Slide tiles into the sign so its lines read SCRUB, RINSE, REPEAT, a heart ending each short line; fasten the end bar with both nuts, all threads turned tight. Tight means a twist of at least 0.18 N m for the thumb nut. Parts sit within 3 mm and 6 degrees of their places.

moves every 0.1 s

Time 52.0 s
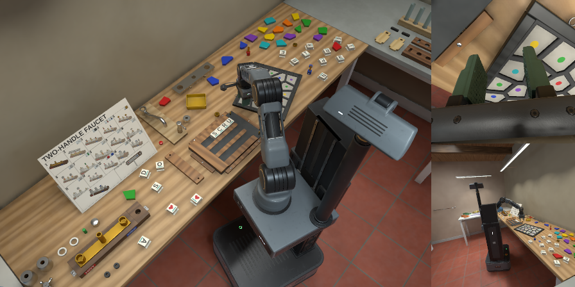C554 R529833554500600500468500595045e542740482

R499500500 B452497558
B445497565
R500500500 B439496570
B436496574
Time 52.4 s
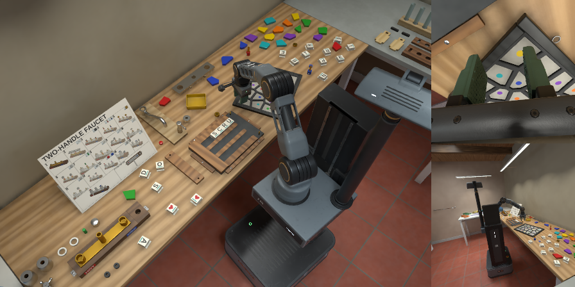C554 R526833558500600500453500588045e552740489

B435495576
B436495575
B440496570
B446497562
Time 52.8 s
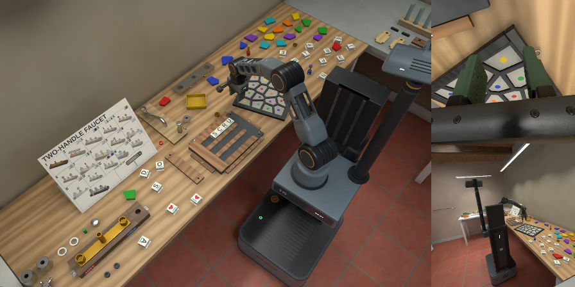C554 R521833561500600500434500576045e561740500

B454497553
B463498544
R500500500 B473499530
B485499515
